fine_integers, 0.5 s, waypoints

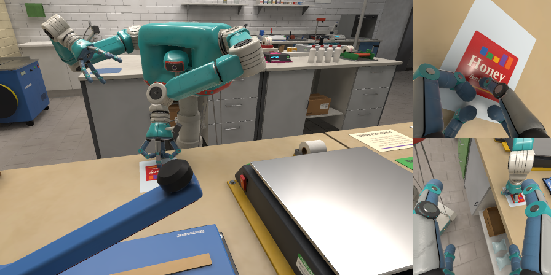R 445 -47 1130, -22 75 -63, 95 1 -32, 126, tips 0 -73 123, 72 0 123, 0 72 123, -72 0 123. L 550 268 891, 42 24 -88, 75 45 48, 10, tips 0 4 125, 19 0 91, 0 -19 91, -19 0 91. Camera 1039 723 1297, -78 -46 -44, -51 86 0
44495,-4741,113007,-17286,-15006,-4571,12610,0,-7254,12322,7237,0,12328,0,7236,12329,-7236,0,12329,55001,26776,89072,13959,24516,6293,983,0,376,12476,1912,0,9125,0,-1947,9094,-1912,0,9125

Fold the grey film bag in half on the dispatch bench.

44538,-4751,113015,-17284,-15012,-4574,12610,0,-7253,12323,7235,0,12329,0,7235,12329,-7235,0,12329,50564,22417,88585,14030,24573,6244,0,0,-327,12174,1883,0,9204,0,-1955,9133,-1883,0,9204
